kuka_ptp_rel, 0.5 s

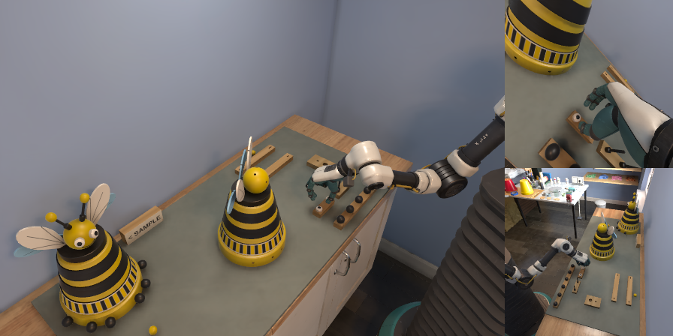R joints 15 11 100 -15 -87 42, 488 -361 87, 0 0 -100, 71 -70 0, 32, tips 15 23 124, 23 70 125, 6 70 126, -10 40 66, -21 39 60. Torso joints 443. Base. Camera 975 398 928, -25 -73 -63, -95 32 -1

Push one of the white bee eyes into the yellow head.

PTP_REL {A1 -1.45, A2 -0.66, A3 -3.46, A4 -0.82, A5 4.68, A6 1.45}
GRIP(32.4)
